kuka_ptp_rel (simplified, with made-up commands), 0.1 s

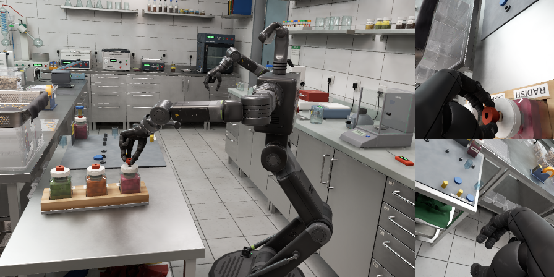R joints 81 80 -51 119 -93 83 -155, 397 -336 304, 0 0 -100, 97 25 0, 30, tips 15 25 125, 24 69 126, 6 69 125, -10 40 66, -21 39 60. L joints 71 96 -76 89 103 -41 -45, 421 605 158, 19 28 -94, -90 44 -5, 16, tips 14 -29 124, 24 -61 126, 6 -59 125, -10 -43 56, -22 -42 51. Torso joints 339. Base. Camera -187 1714 585, 27 -93 -26, -95 -29 5

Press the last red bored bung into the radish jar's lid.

R: GRIP(30.1)
L: PTP_REL {A1 0.02, A2 0.03, A3 0.07, A4 0.05, A5 -0.05, A6 -0.08, A7 0.07}
L: GRIP(1.2)
